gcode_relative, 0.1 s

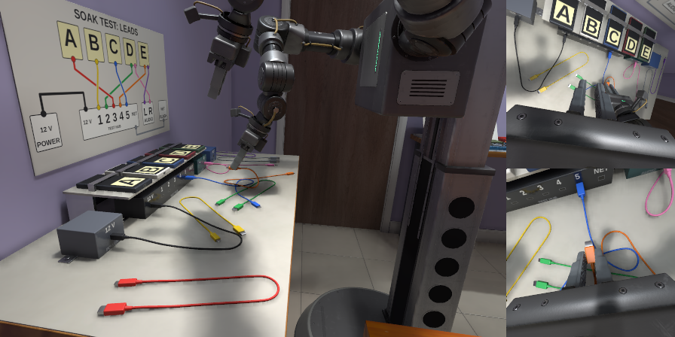R 499 50 82, 50 -1 -87, -1 -100 0, 15. L 504 235 303, 39 -28 -88, 0 -95 31, 16. Base. Camera 314 873 321, 15 -95 -29, -99 -16 2

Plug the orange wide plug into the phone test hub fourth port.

T1 G91 G1 X22.6 Y8.7 Z0.6 A0.0 B0.0 C0.0 S12.9
